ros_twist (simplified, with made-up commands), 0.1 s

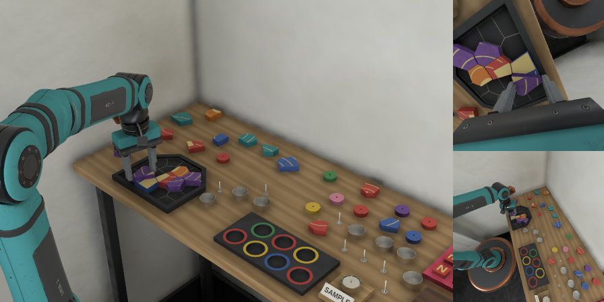R 458 205 40, 0 0 -100, -96 29 0, 54. Camera -423 -929 992, 61 58 -54, 67 -74 -3

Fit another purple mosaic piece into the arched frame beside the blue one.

twist: {linear: {x: -0.001, y: -0.001, z: -0.009}, angular: {x: 0.00, y: 0.00, z: 0.00}}
gripper: {position: 0.044}
